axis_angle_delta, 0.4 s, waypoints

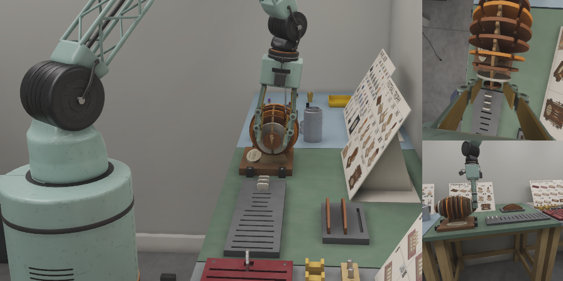R 597 -433 118, 0 13 -99, -1 -99 -13, 66. Base. Camera -1321 -517 700, 95 13 -29, 13 -99 -3

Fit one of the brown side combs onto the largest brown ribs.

position: -0.9 -1.2 7.3
base: 0.0 0.0 0.0
